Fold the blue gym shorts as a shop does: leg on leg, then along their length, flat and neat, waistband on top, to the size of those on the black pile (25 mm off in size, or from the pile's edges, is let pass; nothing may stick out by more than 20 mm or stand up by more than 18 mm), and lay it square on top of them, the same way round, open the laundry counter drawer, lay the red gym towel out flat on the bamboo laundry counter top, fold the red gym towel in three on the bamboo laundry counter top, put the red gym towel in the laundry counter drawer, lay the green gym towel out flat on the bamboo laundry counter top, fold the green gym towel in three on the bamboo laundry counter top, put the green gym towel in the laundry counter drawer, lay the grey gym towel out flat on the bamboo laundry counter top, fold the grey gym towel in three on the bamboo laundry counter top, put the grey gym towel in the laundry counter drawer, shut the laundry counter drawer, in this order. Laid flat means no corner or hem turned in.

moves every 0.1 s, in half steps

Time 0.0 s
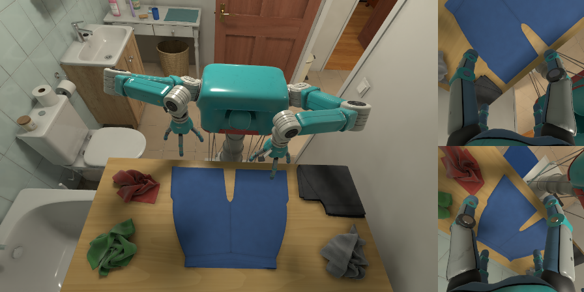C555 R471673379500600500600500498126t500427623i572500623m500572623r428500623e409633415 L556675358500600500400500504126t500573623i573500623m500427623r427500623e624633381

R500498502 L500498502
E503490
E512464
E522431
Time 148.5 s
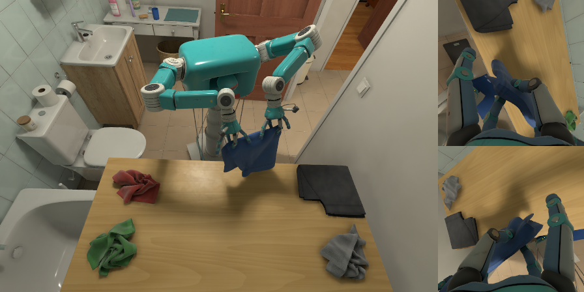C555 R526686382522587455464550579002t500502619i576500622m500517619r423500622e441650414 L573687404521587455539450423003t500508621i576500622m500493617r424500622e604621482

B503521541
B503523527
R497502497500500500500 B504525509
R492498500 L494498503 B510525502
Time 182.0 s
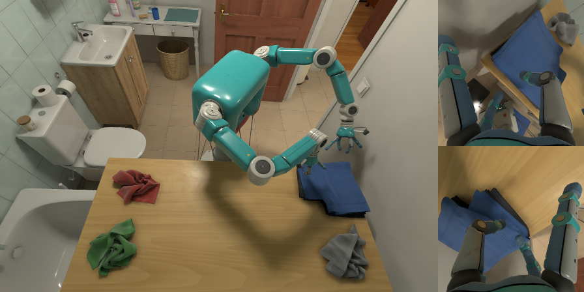C555 R614726375509599487503513599028t500479623i594500611m500520623r405500609e546678347 L675729408506576436506435424042t500528623i597500608m500472623r404500608e634644487

R493506416512500508500
R494514417510500507500r498500498
R493518422510500507500m500501500
R494520428510502507500
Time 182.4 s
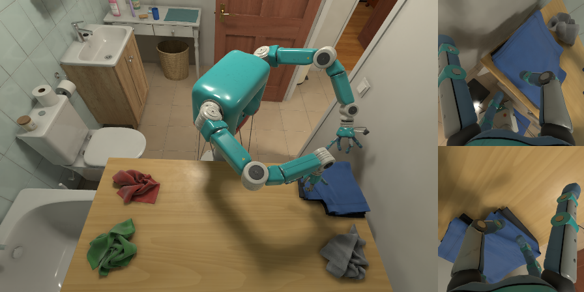C555 R613729357504600495503505600029t500479623i593500611m500521623r405500610e540680343 L675729408506576436506435424042t500528623i597500608m500472623r404500608e634644487

R496522432507502506500
R497520440507500506500
R496518451506500504500
R497510473503500503500
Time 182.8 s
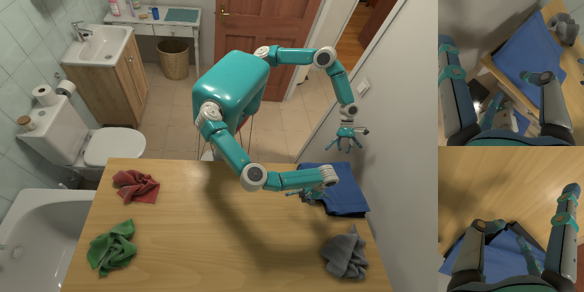C555 R613734346500600500503500600030t500479623i593500611m500522623r405500610e539682342 L675729408506576436506435424042t500528623i597500608m500472623r404500608e634644487

hold
hold
hold
R504498505 L504498494t500496500m500504500
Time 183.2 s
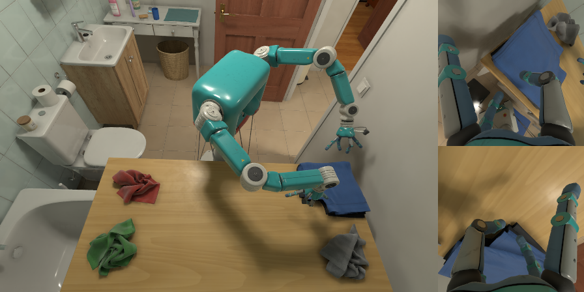C555 R613734345500600500503500600030t500479623i593500611m500522623r405500610e540682342 L675729408506576436506435424042t500528623i597500608m500472623r404500608e634644487

R510500508 L510498487498500501500m500505500
R515502513 L512500482494500501500t500496500
R515502515 L513502481494500501500t500496500m500505500
R516504517 L513504481494500501500t500496500m500505500
